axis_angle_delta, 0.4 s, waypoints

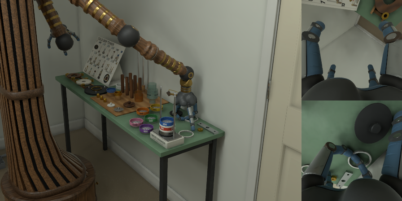R 635 -586 0, 0 0 -100, 94 -34 0, 0, tips 0 -10 161, 138 0 164, 0 10 161, -139 0 164. L 396 581 246, 39 42 -82, -23 -82 -53, 195, tips 0 110 179, 110 0 179, 0 -110 179, -110 0 179. Base. Camera -670 -2182 951, 52 77 -37, 83 -56 0

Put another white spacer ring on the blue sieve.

right position: -0.1 0.0 0.1; rotation: -0.79 0.61 0.06 0.2; thumb: 0.0 0.4 -0.2; index: -0.9 0.0 0.6; middle: 0.0 -0.7 -0.5; ring: 0.8 0.0 0.5
left position: 0.0 0.0 0.0
base: 0.0 0.0 0.0
